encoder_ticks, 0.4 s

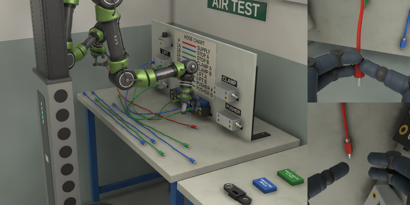R joints 1 3 93 -16 -113 -27, 496 -256 927, 33 1 -95, 86 41 30, 24, tips 0 -21 130, 12 20 131, -12 20 131. L joints 30 -23 134 -24 -113 -44, 308 391 1039, 44 20 -88, -89 22 -39, 1, tips 0 10 128, 12 -5 128, -12 -12 131. Torso joints 791. Base. Camera -659 -2025 1776, 44 83 -35, 88 -47 -1
2062,2083,3106,1861,761,1739,24,0,-21,130,12,20,131,-12,20,131,2390,1789,3576,1776,758,1547,1,0,10,128,12,-5,128,-12,-12,131,791,0,0,2048

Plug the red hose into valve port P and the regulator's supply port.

2063,2162,2895,1871,790,1761,24,0,-21,130,12,20,131,-12,20,131,2391,1789,3576,1776,758,1547,0,0,-1,121,12,-2,128,-12,3,121,791,0,0,2048
